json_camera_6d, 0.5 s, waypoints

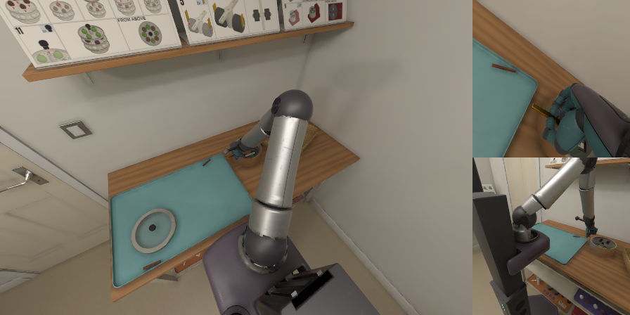R -9 -9 961, 0 64 77, -42 -70 58, 0, tips 18 35 106, 19 56 108, 7 44 64, -10 42 57, -22 41 52. Base. Camera 1705, 0 -64 -77
{"arm": {"position": [-0.009, -0.009, 0.961], "rotation": [-0.906, 0.326, -0.268, -0.422, -0.696, 0.581], "gripper": 0.000, "thumb": [0.018, 0.035, 0.106], "index": [0.019, 0.056, 0.108], "middle": [0.007, 0.044, 0.064], "ring": [-0.010, 0.042, 0.057], "little": [-0.022, 0.041, 0.052]}, "base": [0.000, 0.000, 0.000]}

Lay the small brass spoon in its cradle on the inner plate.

{"arm": {"position": [0.099, -0.053, 1.002], "rotation": [-0.895, 0.342, -0.286, -0.446, -0.690, 0.570], "gripper": 0.000, "thumb": [0.018, 0.039, 0.105], "index": [0.019, 0.053, 0.106], "middle": [0.007, 0.044, 0.065], "ring": [-0.010, 0.041, 0.058], "little": [-0.021, 0.041, 0.052]}, "base": [0.000, 0.000, 0.000]}
